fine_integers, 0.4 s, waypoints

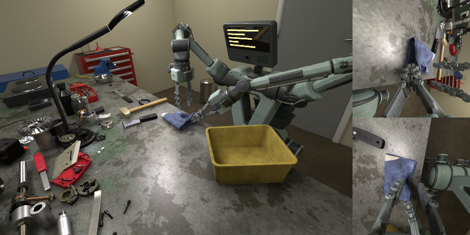R 483 -87 972, 0 1 -100, -99 10 0, 40. L 487 -13 926, 40 -65 -64, 34 -54 76, 0. Camera 928 491 1316, -49 -72 -49, -80 60 -8
48346,-8658,97249,-21023,23264,39,4021,48675,-1328,92566,21982,6337,2900,0

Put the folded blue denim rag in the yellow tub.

49025,-8616,98606,-25500,18274,-2,4024,45785,3203,94956,21990,6323,2888,22
